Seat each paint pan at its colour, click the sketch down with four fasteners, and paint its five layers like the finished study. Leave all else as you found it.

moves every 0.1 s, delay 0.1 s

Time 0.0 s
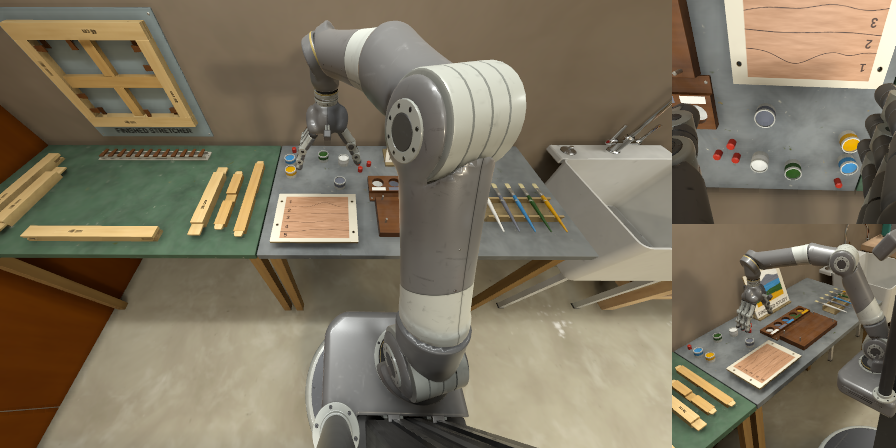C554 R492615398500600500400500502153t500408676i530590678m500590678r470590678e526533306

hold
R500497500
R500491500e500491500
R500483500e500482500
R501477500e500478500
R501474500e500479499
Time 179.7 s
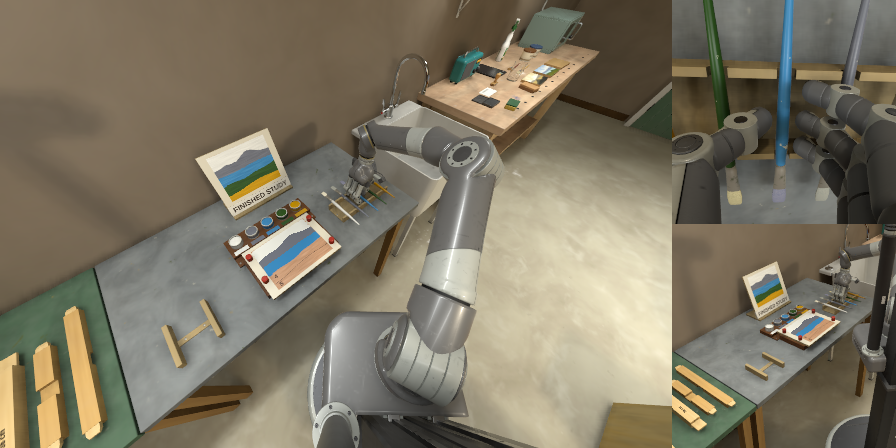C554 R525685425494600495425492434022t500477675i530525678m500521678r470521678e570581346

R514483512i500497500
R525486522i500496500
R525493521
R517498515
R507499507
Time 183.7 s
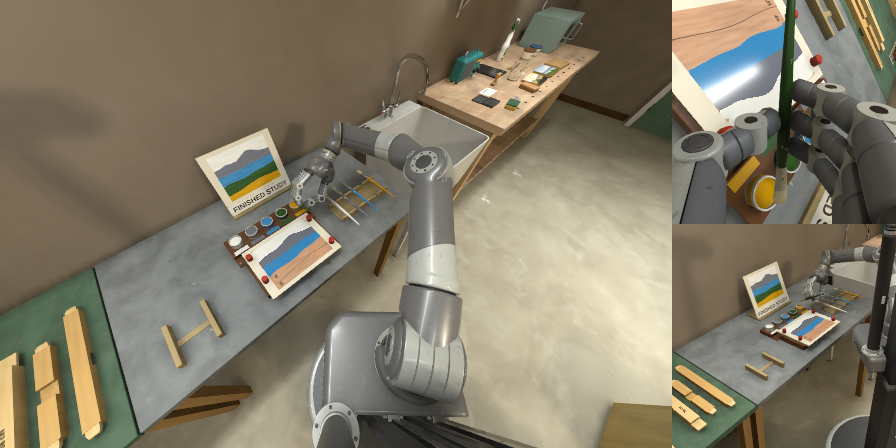C554 R465658388448553433422438511006t500486675i530513678m500514677r470514678e555594355

R468506478487508505500
R481517487493505503500
R492519494497503502500
R498515498t500537477i500478490r500478490
R500508500t500533480i500480491m500481492r500480491
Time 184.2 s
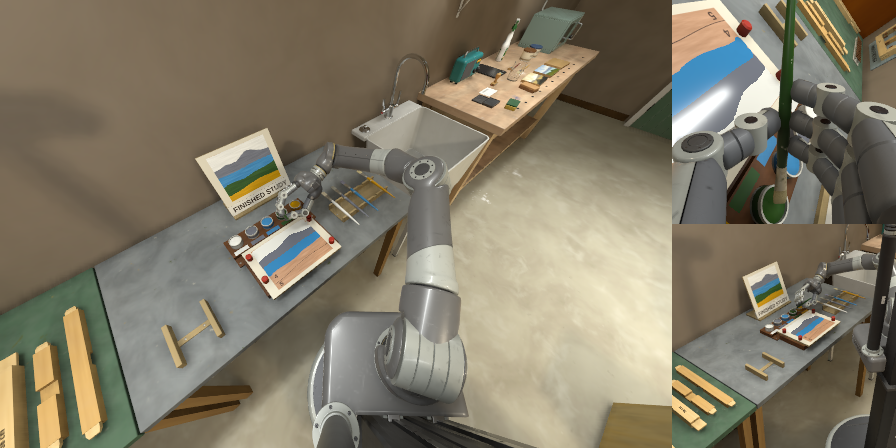C554 R453662379438538431429436529006t500486675i530513678m500514677r470514678e556602357

Rt500529484i500483493m500484493r500483493
Rt500532482i500482492m500482492r500481492
Rt500535478i500479490m500480491r500479490
R501500501t500539475i500477489m500478490r500476489
R501494501
R500487498
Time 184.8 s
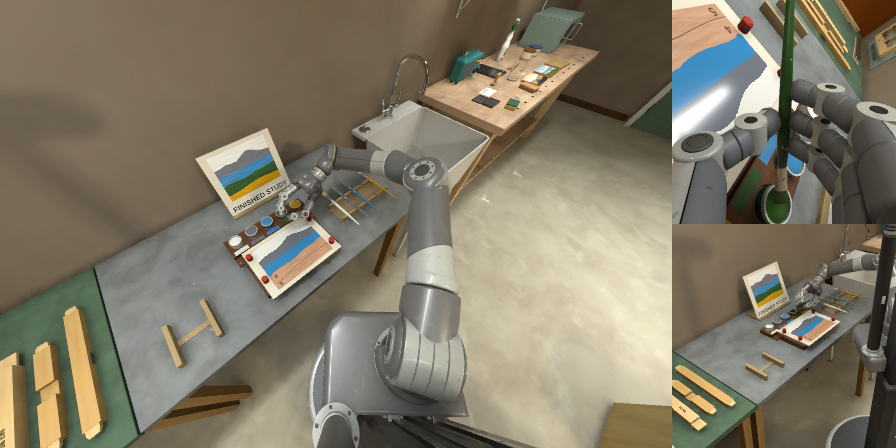C554 R453663379438538432429436529006t500486675i530513678m500514677r470514678e557602357

R501482486500498500500t500537477i500478490m500479490r500478490
R503481472500496500500t500532481i500481491m500481492r500481491
R505487459500495500500t500528485i500484493m500484493r500483493e518483492
R505495451500494500500t500530484i500483493m500483493r500482492
R506499447499494500500t500534481i500480491m500481492r500480491
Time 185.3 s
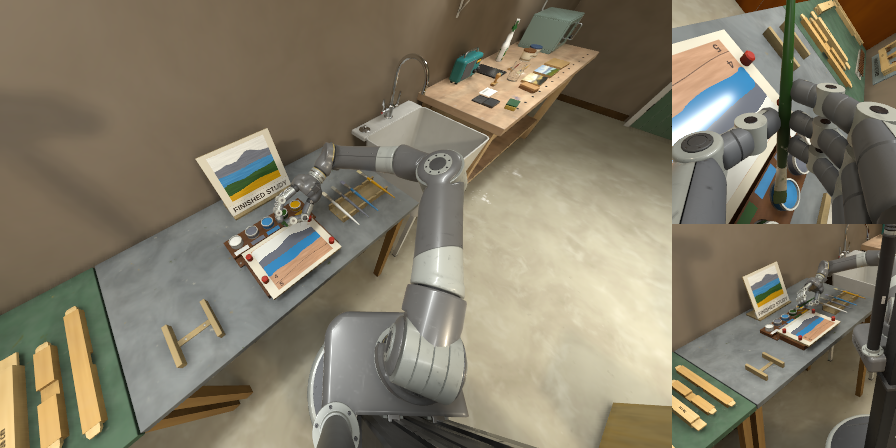C554 R454656365442538428427436525006t500485675i530513678m500514677r470514678e562595354

R506500446499494500500t500537477i500478490m500479490r500478490
R506500446500493500500t500539475i500477489m500478489r500477489
R506499447500493500500
R505500447500493500500m500478490
R505500448500494500500
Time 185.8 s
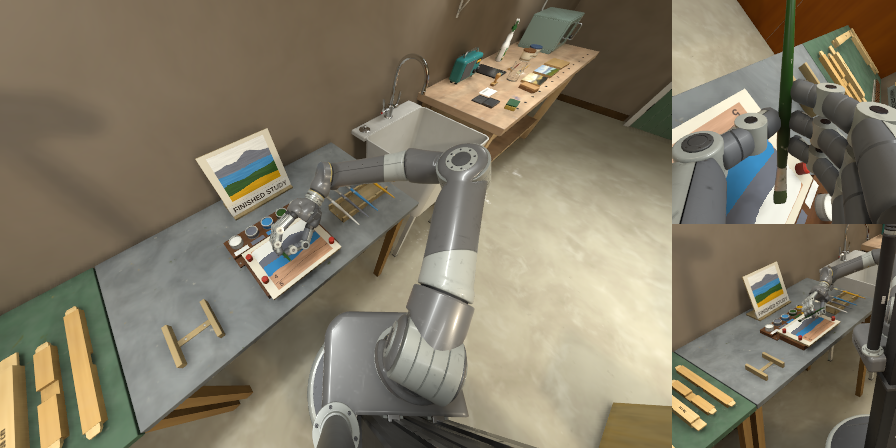C554 R457656339450538422425436517006t500486675i530513678m500514677r470514677e570587349

R505502450499494500500
R504505455499494500500
R500512468500496500500
R497518482
R497518493t500537478i500478490
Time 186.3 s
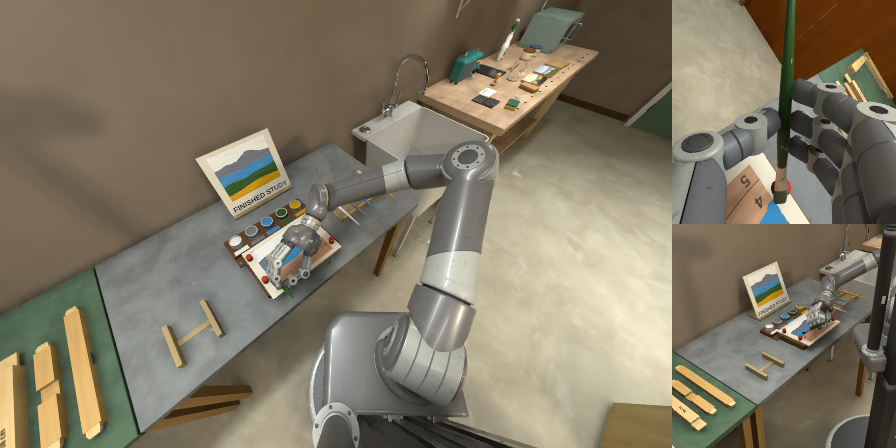C554 R459659313458538418424436509005t500486675i530513678m500514677r470514677e571584347

R500515500t500533481i500480491m500481492r500480491
R506508507t500529484i500482492m500483493r500482492
R513503515i500483493
R520501521t500533481i500482492m500481492r500477490
R525501523t500537478i500481491m500478490r500474488
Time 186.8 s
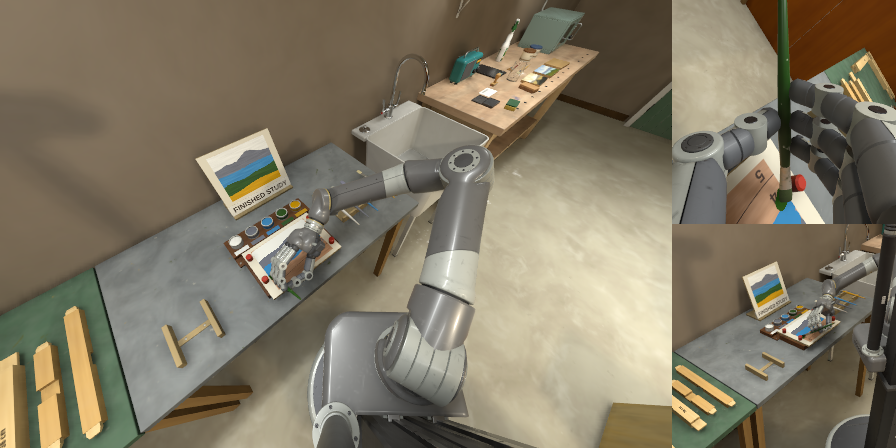C554 R462664316458538417424435509006t500485675i530512677m500514677r470516678e572588349

R528501522t500538476i500480490m500477489r500473487
R529500522
R528500523
R527501525
R526501527
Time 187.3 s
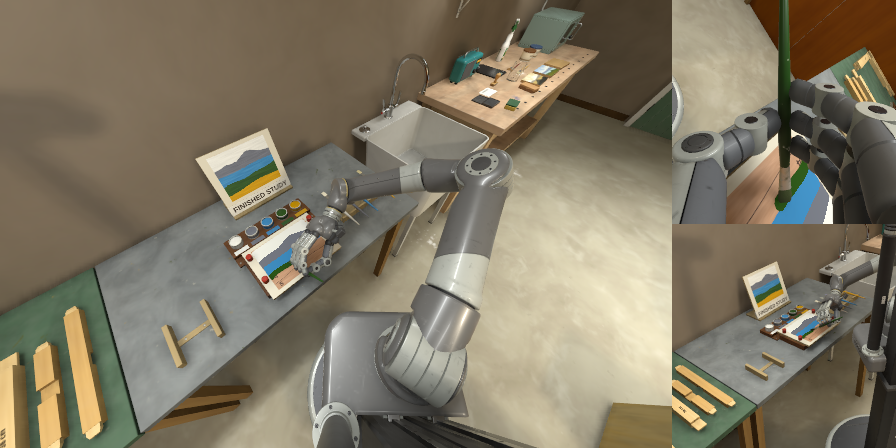C554 R477664328458538418424435509006t500486675i530512677m500514677r470516678e580587345

R526500530
R527500530
R529501529
R530501528
R528500527
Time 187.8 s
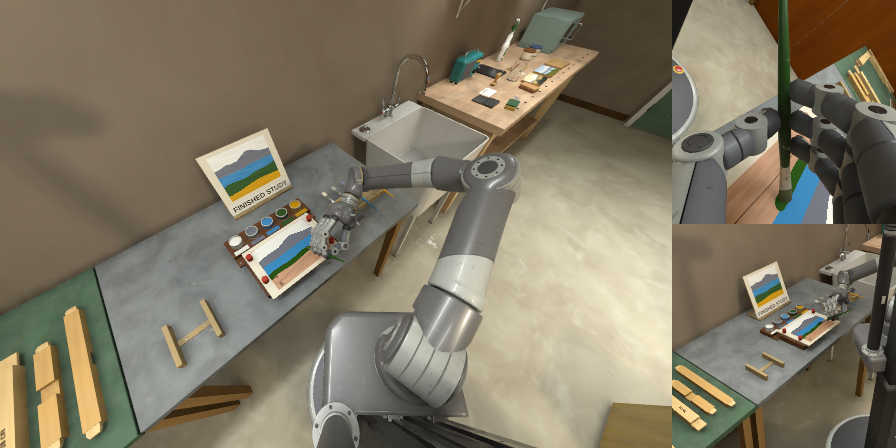C554 R491664343458538418424435509006t500486675i530512677m500514677r470516678e584589343

R523500524
R516500519
R507495510
R498490499
R484492482t500536478i500480491m500478490r500476488
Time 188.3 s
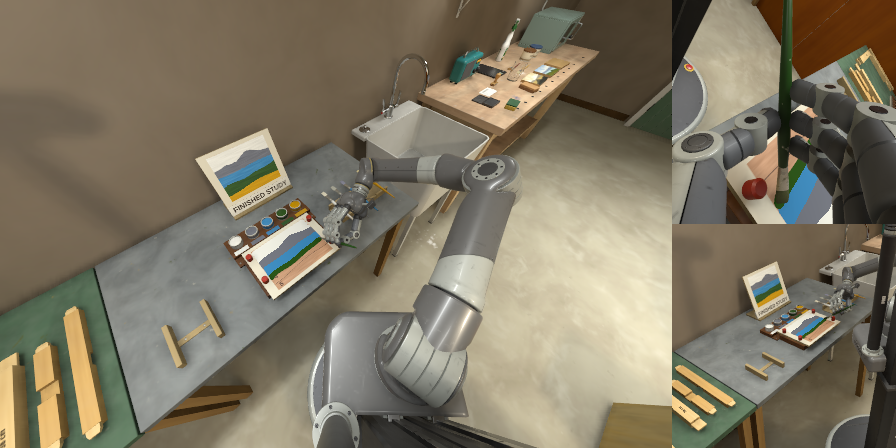C554 R499663352458538418424436510005t500486675i530513677m500514677r470515678e585590343

R471497468t500532482i500482492m500481491r500478490
R466499462t500529484i500484493m500483492r500480491
R465499461t500533481i500481492m500480491r500478490
R466500461t500536478i500479490m500478490r500476488
R465500461t500538476i500478489m500477489r500475488
